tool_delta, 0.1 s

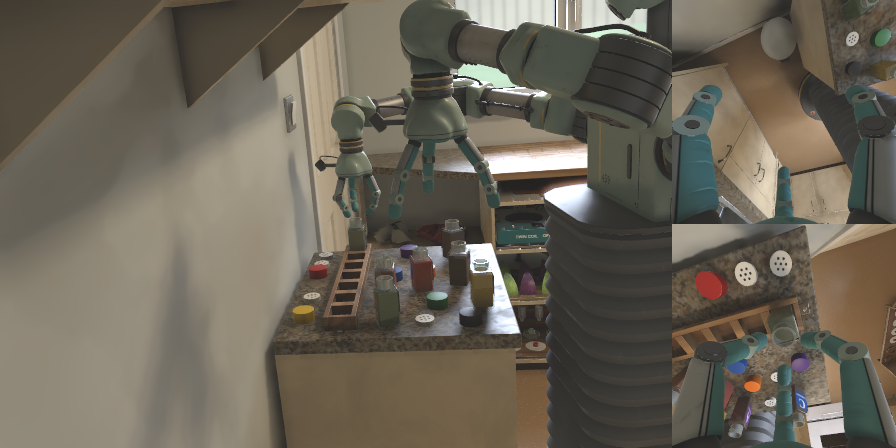R 12 434 1595, 0 100 0, 79 0 61, 44, tips 0 -30 146, 26 15 147, -25 15 146. L 129 251 946, 0 100 0, -5 0 100, 142, tips 0 82 147, 71 -41 147, -71 -41 147. Base. Camera 568, -3 28 96, 100 10 0

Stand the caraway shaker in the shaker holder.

R459531486500500499501t500500500i500500500m500500500 L500500500 B500500500
